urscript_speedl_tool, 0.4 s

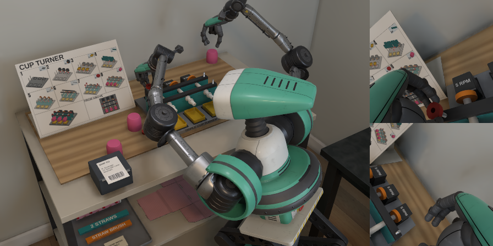R 108 792 1589, 0 100 0, -83 0 56, 35, tips 15 22 125, 24 72 126, 6 72 125, -10 40 66, -21 39 59. L -154 910 1451, -4 100 4, 72 5 -70, 20, tips 15 -27 124, 24 -62 125, 6 -62 125, -10 -43 56, -22 -42 51. Base. Camera 1064, 0 61 80, 100 1 0

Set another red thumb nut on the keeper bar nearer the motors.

speedl(in_tool([0.000, 0.000, 0.000, 0.00, 0.00, 0.00]), a=5) # right
rq_move(162) # right
set_thumb([0.000, 0.000, 0.000]) # right
set_index([0.000, 0.000, 0.000]) # right
set_middle([0.000, 0.000, 0.000]) # right
set_ring([0.000, 0.000, 0.000]) # right
set_little([0.000, 0.000, 0.000]) # right
speedl(in_tool([0.002, 0.002, 0.022, 0.00, 0.00, 0.00]), a=5) # left
rq_move(243) # left
set_thumb([0.000, 0.000, 0.000]) # left
set_index([0.000, 0.000, 0.000]) # left
set_middle([0.000, 0.000, 0.000]) # left
set_ring([0.000, 0.000, 0.000]) # left
set_little([0.000, 0.000, 0.000]) # left
set_base([0.000, 0.000, 0.000])
